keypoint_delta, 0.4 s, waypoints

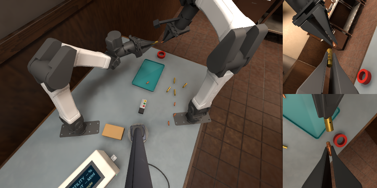R 116 398 521, -23 94 24, -47 -32 82, 6. L 56 394 493, 89 -1 45, 15 95 -29, 9. Camera 626, 0 88 47, 100 0 0

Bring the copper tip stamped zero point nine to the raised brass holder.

R496500500498498504504502494 L500500500499492502501508497
